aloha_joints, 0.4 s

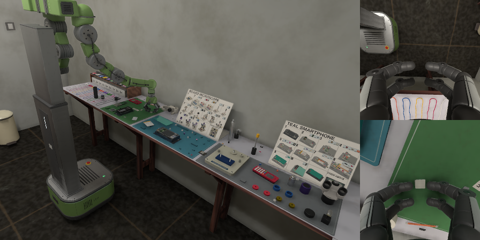R joints 12 15 23 38 161 85 19, 560 -280 2, 10 7 -99, -54 84 0, 24, tips 18 -20 131, 18 20 131, -18 20 131, -18 -20 131. L joints 92 -22 45 77 137 124 -45, 69 541 99, 0 0 -100, -1 100 0, 18, tips 19 17 131, 18 -17 131, -18 -17 131, -18 17 131. Torso joints 847. Base. Camera -650 -1550 807, 70 55 -45, 64 -76 7
[1.609, -0.378, 0.777, 1.343, 2.386, 2.168, -0.783, 0.14, 0.019, 0.017, 0.131, 0.018, -0.017, 0.131, -0.018, -0.017, 0.131, -0.018, 0.017, 0.131, 0.217, 0.264, 0.406, 0.659, 2.809, 1.478, 0.334, 0.19, 0.018, -0.020, 0.131, 0.018, 0.020, 0.131, -0.018, 0.020, 0.131, -0.018, -0.020, 0.131, 0.847, 0.000, 0.000, 0.000]

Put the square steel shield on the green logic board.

[1.608, -0.379, 0.778, 1.343, 2.386, 2.168, -0.782, 0.14, 0.019, 0.018, 0.131, 0.018, -0.017, 0.130, -0.018, -0.017, 0.130, -0.018, 0.017, 0.130, 0.218, 0.274, 0.391, 0.651, 2.816, 1.460, 0.340, 0.19, 0.018, -0.019, 0.131, 0.018, 0.019, 0.130, -0.018, 0.019, 0.130, -0.018, -0.019, 0.130, 0.847, 0.000, 0.000, 0.000]
